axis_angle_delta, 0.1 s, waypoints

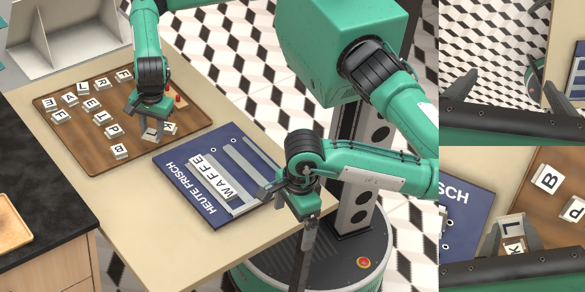R 565 -30 67, 0 0 -100, 71 -71 0, 37. L 453 530 252, -1 0 -100, 0 -100 0, 110. Base. Camera 1032 1350 1421, -32 -65 -69, -91 40 4

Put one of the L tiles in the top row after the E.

right position: -4.7 4.6 0.0; rotation: 0.01 -0.01 1.00 34.0; gripper: 2.8
left position: 0.0 0.0 0.0; rotation: -0.59 -0.81 -0.02 0.5
base: 0.0 0.0 0.0
